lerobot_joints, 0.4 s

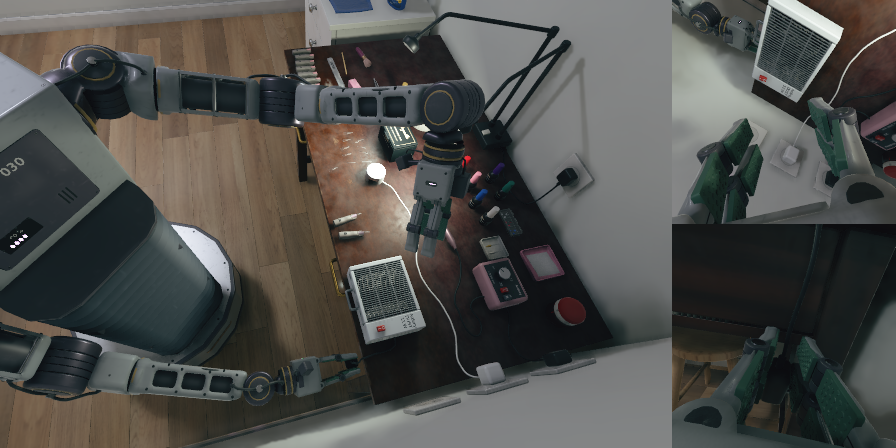R joints 28 -6 -29 52 -80 19 -88, 740 127 612, 69 70 -17, 69 -71 -13, 23. L joints 70 41 -30 68 79 -98 16, 732 344 995, 31 -48 -82, 10 87 -48, 60. Torso joints 179. Camera 694 18 1549, -19 41 -89, 85 52 7
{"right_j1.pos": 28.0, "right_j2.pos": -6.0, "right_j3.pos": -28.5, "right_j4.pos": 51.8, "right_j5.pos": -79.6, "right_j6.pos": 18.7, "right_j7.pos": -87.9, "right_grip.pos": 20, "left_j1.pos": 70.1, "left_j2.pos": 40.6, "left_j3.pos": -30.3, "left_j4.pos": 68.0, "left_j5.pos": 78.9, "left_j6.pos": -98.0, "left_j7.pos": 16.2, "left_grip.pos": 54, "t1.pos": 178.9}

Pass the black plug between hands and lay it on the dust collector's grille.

{"right_j1.pos": 27.6, "right_j2.pos": 2.7, "right_j3.pos": -40.6, "right_j4.pos": 64.0, "right_j5.pos": -91.3, "right_j6.pos": 11.4, "right_j7.pos": -63.2, "right_grip.pos": 1, "left_j1.pos": 70.1, "left_j2.pos": 40.6, "left_j3.pos": -30.3, "left_j4.pos": 68.0, "left_j5.pos": 78.9, "left_j6.pos": -98.0, "left_j7.pos": 16.2, "left_grip.pos": 54, "t1.pos": 178.9}
